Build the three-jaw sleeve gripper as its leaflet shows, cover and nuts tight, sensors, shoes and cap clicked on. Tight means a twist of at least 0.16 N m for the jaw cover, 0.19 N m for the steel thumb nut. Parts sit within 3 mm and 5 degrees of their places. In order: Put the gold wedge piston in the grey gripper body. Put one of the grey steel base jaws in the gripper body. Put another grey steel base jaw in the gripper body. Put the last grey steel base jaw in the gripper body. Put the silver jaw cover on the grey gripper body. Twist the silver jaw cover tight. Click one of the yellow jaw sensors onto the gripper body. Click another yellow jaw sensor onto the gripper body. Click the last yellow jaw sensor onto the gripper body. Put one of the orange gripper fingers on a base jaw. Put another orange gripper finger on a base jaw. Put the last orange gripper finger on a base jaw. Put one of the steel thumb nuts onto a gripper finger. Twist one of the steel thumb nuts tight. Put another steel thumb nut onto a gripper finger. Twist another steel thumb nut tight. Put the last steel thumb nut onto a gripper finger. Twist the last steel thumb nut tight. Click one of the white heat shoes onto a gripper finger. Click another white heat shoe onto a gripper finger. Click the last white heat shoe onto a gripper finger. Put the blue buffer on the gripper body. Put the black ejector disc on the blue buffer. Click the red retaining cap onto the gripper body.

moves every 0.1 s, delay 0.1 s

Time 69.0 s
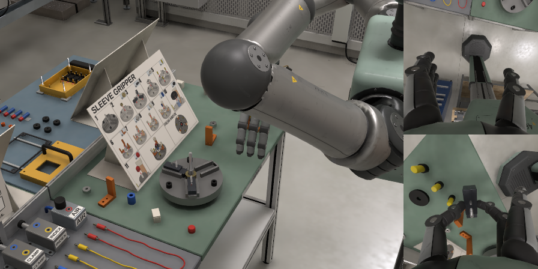C536 R552758644501600497556497417017t500482644i523586642m500517645r477584642e614649639 L528671488500600500535500594126t500576645i523426647m500426647r477426647e510596415

R469482452
R468482452
R468482452
R469482453e462493492
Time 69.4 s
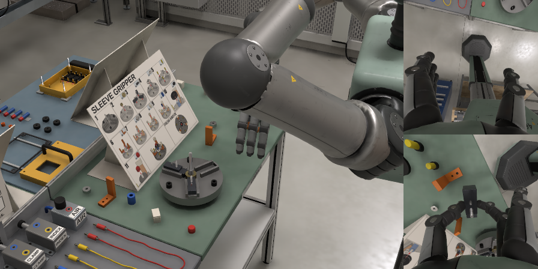C536 R538750624502600497556497417017t500482644i523586642m500517645r477579645e601646638 L528671488500600500535500594126t500576645i523426647m500426647r477426647e510596415

R469482452499500501500e461491489
R469482454e460491486
R470483453
R468482452e455486478
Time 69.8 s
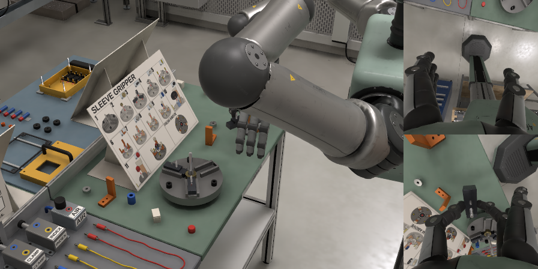C536 R524744604501600496556496417017t500482644i523586642m500517645r477579645e585643633 L528671488500600500535500594126t500576645i523426647m500426647r477426647e509595415

R468482453e455485474
R468482453e457487471
R470487454e460487469
R473499458e463493469
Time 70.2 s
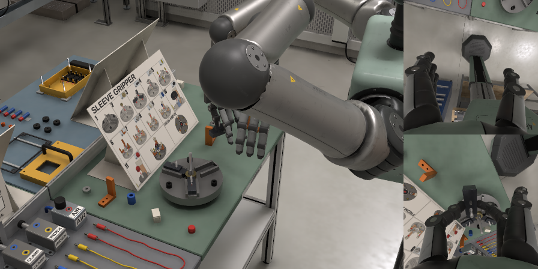C536 R510737584502600496556496417017t500482644i523586642m500517645r477579645e566637623 L528671488500600500535500594126t500576645i523426647m500426647r477426647e510596415

R479513467e469505473
R489530481e479516482
R496539494e489527492
R501537501
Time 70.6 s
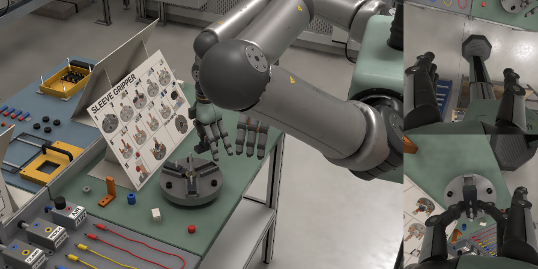C536 R501740570502600496556496417017t500482644i523586642m500517645r477579645e553639611 L528671487500600500535499594126t500576645i523426647m500426647r477426647e510595415

R502527502
R502517501
R502509499
hold
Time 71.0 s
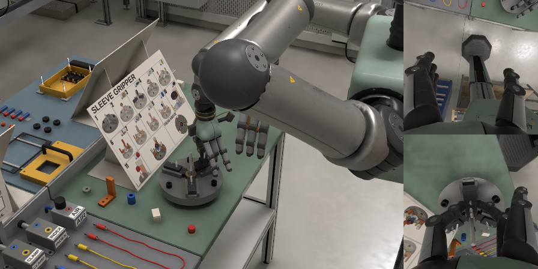C536 R501756569502600496556495417017t500482644i523586642m500517645r477579645e551648610 L528671488500600500535500594126t500576645i523426647m500426647r477426647e510596415

R501499500
hold
hold
hold
hold
